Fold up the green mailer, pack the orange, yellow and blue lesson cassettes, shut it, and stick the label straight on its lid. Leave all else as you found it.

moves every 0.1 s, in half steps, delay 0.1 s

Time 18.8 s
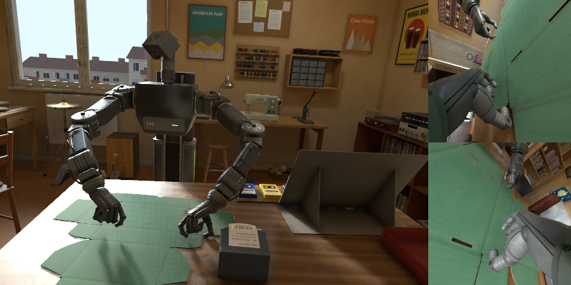C514 R425616447494599485593500464030t513510591i513568591m505537562r491533555l482533550e381556529 L492619440498592460595513526030t511489591i513431591m505463562r492466555l482467550e542559529

R473496500 L460504506t501501500
R475498503 L455504505t503501500
R477498502 L451504508t503501500
R480498502 L451504508t504501500
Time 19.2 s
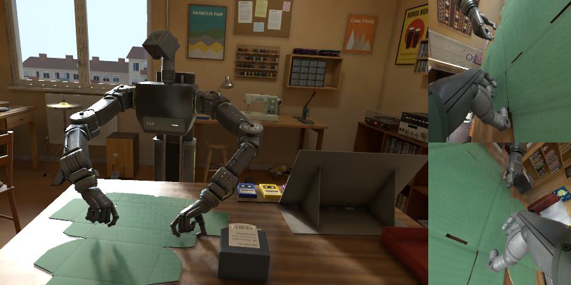C514 R420615446494599485593500464030t513510591i513569591m505537562r491533555l482533550e380556530 L485619441498592460596513526030t510490591i513431591m505463562r492466555l482467550e540559527

R482496503 L454504508t504500500
L461504508t504500500
R495498506 L470502506t505500500
R500498507500500500500 L489496505
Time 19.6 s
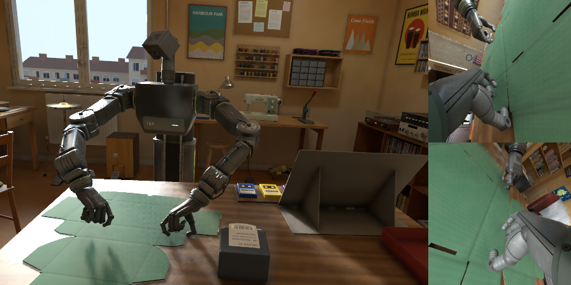C514 R418615446494599485593500464030t513510591i513569591m505537562r491533555l482533550e380556530 L479619441498592460596513526030t511490591i513431591m505463562r492466555l482467550e538558526

L508490504
L515490504
Lt501500500
Lt498500500
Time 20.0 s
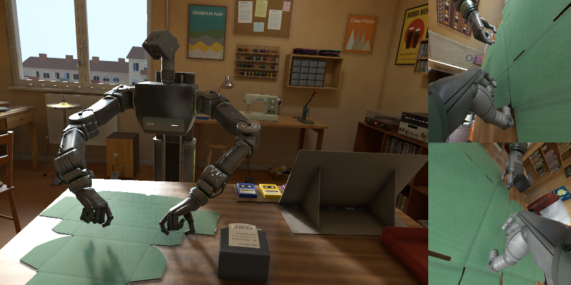C514 R417615446494599485593500464030t513510591i513569591m505537562r491533555l482533550e380556530 L479618441498592460596514526030t515490591i513431591m505463562r492466555l482467550e538557526

L502498503
Lt498500500
hold
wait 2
R503498510 L500498503
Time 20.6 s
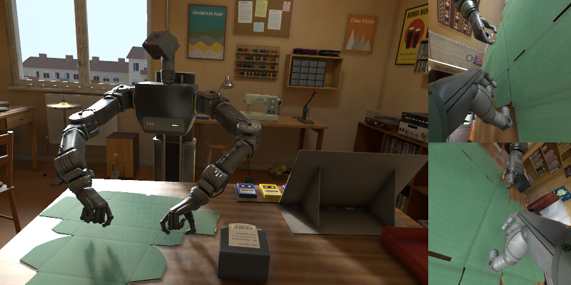C514 R417615446494599485593500464030t513510591i513569591m505537562r491533555l482533550e380556530 L479618441498592460595514526030t513490591i513431591m505463562r492466555l482467550e538557526

hold
R503498510
L502498503
hold
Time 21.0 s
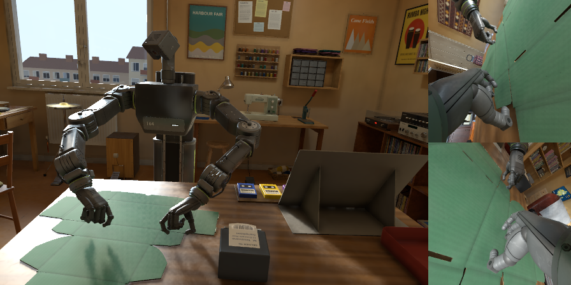C514 R418615446494599485593500464030t513510591i513569591m505537562r491533555l482533550e379556530 L479618441498592460595514526030t513490591i513431591m505463562r492466555l482467550e538557526

hold
R504498509495510503500 L503500498501502502500
R505500514491520504500 L503500490504504502500
R507502517487528507500 L502500486505506504500
R507504517486528505500 L503500488505506504500
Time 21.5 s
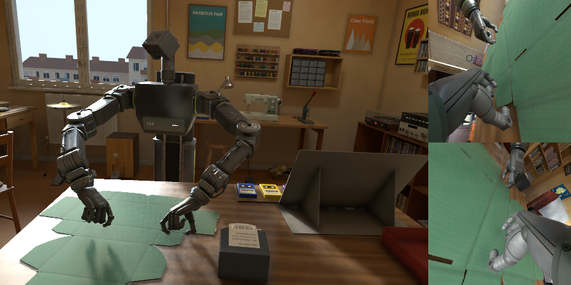C514 R418616446492598483591500458030t513510591i513569591m505537562r491533555l482533550e374556531 L480618440497592462596514525030t513490591i513431591m505463562r492466555l482467550e536559525

R508510514e485496503 L503500493
R507518510496510501500
R504526509
R503528508 L502500503500500500500
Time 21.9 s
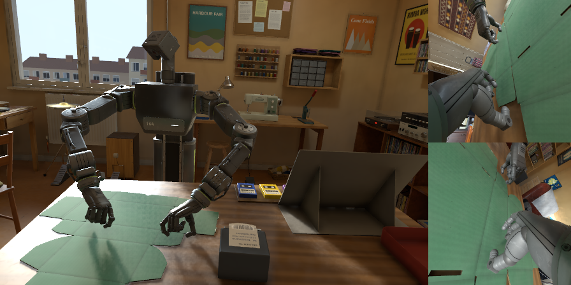C514 R418617448488597479586500449030t513510591i513569591m505537562r491533555l482533550e371554532 L480618438494593464596515523030t513490591i513431591m505463562r492466555l482467550e534560525

R502520506
hold
hold
L500502500
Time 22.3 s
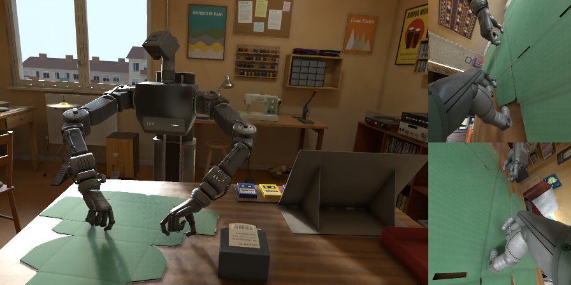C514 R418619448488597479586500448030t512511591i513569591m505537562r491533555l482533550e372555532 L480617438495593464596515523030t513490591i513431591m505463562r492466555l482467550e533560524

Ri500500501
R502514506
Rt501499500
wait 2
Rt501499500 L501502502
L500506503
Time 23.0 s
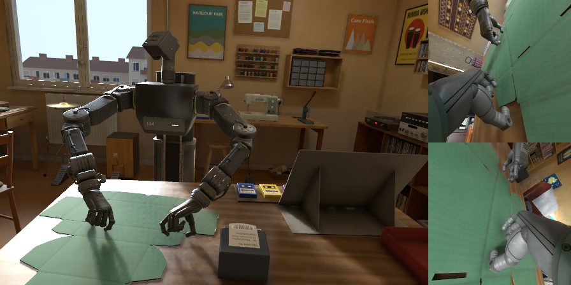C514 R418619448488597479586500448030t512510590i513569591m505537562r491533555l482533550e372556532 L480618438495593464596515523030t513490591i513431591m505463562r492466555l482467550e533560524

L495510503
L492512503
Rt502498500 L488508504e475500489
L487504502
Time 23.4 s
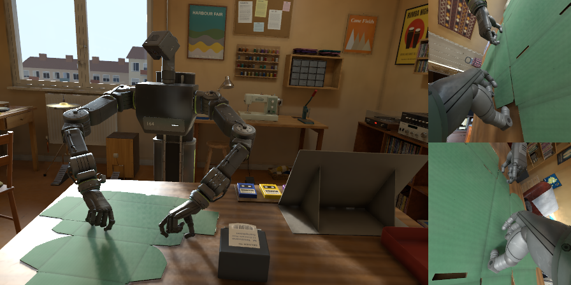C514 R418619448488597479586499448030t512510590i513568591m505537562r491533555l482533550e372556532 L478619438495593464596515523030t513490591i513431591m505463562r492466555l482467550e532561524

L488502504
Ri500501502 L492502503501500502500
L497498502502500513500
L500494503503500528500
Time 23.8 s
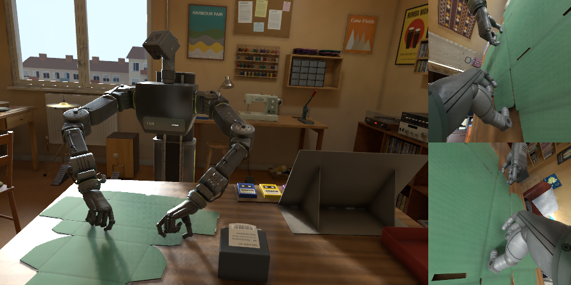C514 R419619448488597479586499448030t512510591i513568591m505537562r491533555l482533550e372555532 L477619438493593464596516523031t512491591i513431591m505463562r492466555l482467550e532560524

L502492503505500538500t501498500
Rt503499500 L504490502504500544500t501498499
L504488502505500541500t501497499
L502488503503500539500
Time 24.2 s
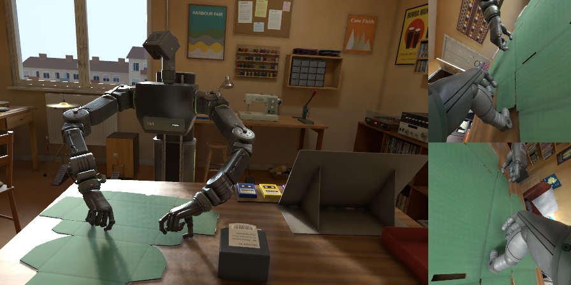C514 R419619448488597479586499449030t512510591i513568591m505537562r491533555l482533550e372555532 L477617439473590467590536524032t512492591i513431591m505463562r492466555l482467550e531566526

L500486503503500535500
Ri500502501 L500486503502500530500t502497499
L497484502502500523500
Ri500503501 L497482502503500518500t502497499
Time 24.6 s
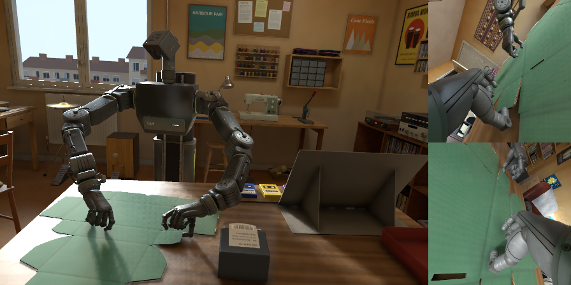C514 R419619448488597479586499449030t512510591i513568591m505537562r491533555l482533550e372555532 L477615438459585468583549525030t512490591i513431591m505463562r492466555l482467550e530569527

L493480505
L491478504t502498499
L486474505500500503500
L481472504t503499499
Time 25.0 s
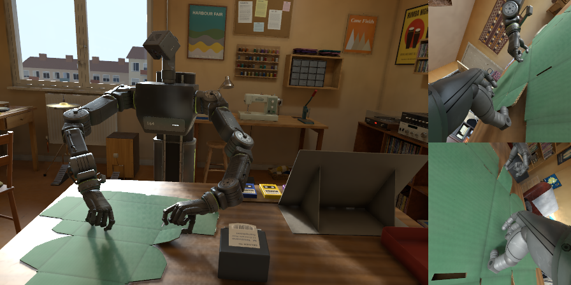C514 R418619448488597479586499449030t512510591i513568591m505537562r491533555l482533550e372555532 L477611439454583469581553525029t512489590i513431591m505463562r492466555l482467550e530569527

Ri499503502 L472466505e497482490
L466460507
Rt504499501 L459460507t503500500
L453464506500500500500
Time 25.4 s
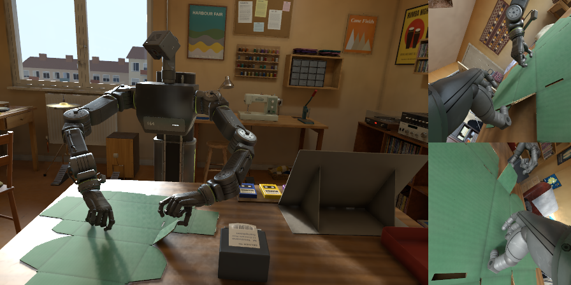C514 R418619448488597479586499449030t512510591i513568591m505537562r491533555l482533550e372556532 L472604439454583469581554525028t512488590i513431591m505463562r492466555l482467550e533566527

L447476508499500491500t503502500
L444486508498500480500
Rt503498500 L441498510496500471500
L438508510497500465500t500501500
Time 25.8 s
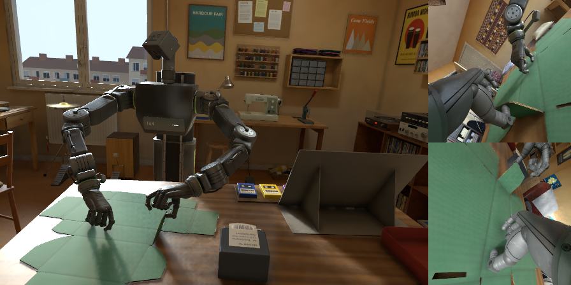C514 R418619448488597479586499449030t513511591i513569591m505537562r491533555l482533550e372555532 L464601440460586468584548524029t515489590i513431591m505463562r492466555l482467550e533563525

L438516510496500463500
L440520509496500463500t499501500
Rt504498500 L443524509494500465500e440452467
L444530511494500465500t499501500
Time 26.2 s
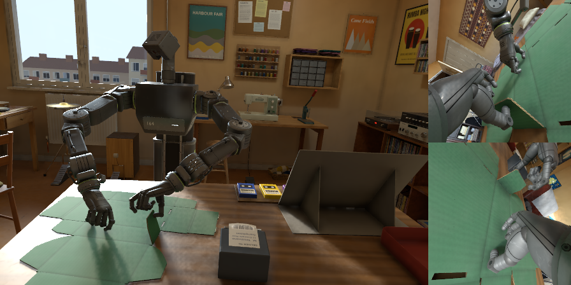C514 R418619448488597478586499449030t513510591i513568591m505537562r491533555l482533550e372556532 L453604441481592466593528524030t514490591i513431591m505463562r492466555l482467550e526554520

L445542510495500462500
L450550509495500459500t499500500
L460552509497500468500
Ri500504501 L473542507497500478500
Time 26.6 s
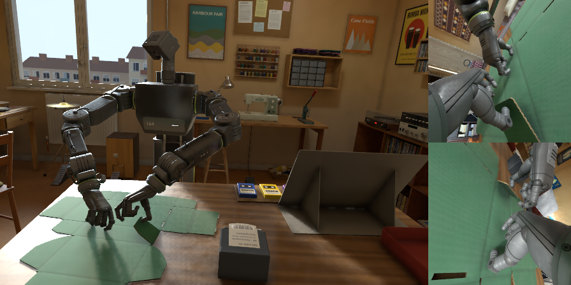C514 R418619448488597479586499449030t513510591i513568591m505537562r491533555l482533550e372556532 L444612442501593463597508523031t513491591i513431591m505463562r492466555l482467550e515548515

L496512505
L518480502
L540452498501500504500
L558442495501500512500t500499499
